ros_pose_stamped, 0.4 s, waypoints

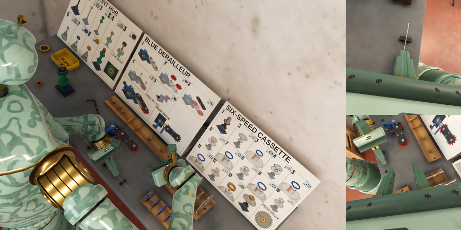R 367 -236 170, 15 69 -71, 98 -21 1, 38. L 296 -112 17, -1 -68 -74, -100 1 0, 0. Base. Camera -140 -610 1314, 49 34 -80, 71 -69 14
right_pose: {position: {x: 0.3672, y: -0.2363, z: 0.1705}, orientation: {x: -0.719, y: -0.580, z: -0.300, w: 0.238}}
right_gripper: {position: 0.0384}
left_pose: {position: {x: 0.2961, y: -0.1121, z: 0.0173}, orientation: {x: 0.656, y: -0.662, z: 0.254, w: 0.259}}
left_gripper: {position: 0.0000}
base: {forward: 0.0000, left: 0.0000, turn_left: 0.000}

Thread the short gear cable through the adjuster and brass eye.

right_pose: {position: {x: 0.3673, y: -0.2363, z: 0.1704}, orientation: {x: -0.719, y: -0.580, z: -0.300, w: 0.238}}
left_pose: {position: {x: 0.2964, y: -0.1121, z: 0.0514}, orientation: {x: 0.656, y: -0.662, z: 0.255, w: 0.258}}
base: {forward: -0.0001, left: 0.0000, turn_left: 0.000}
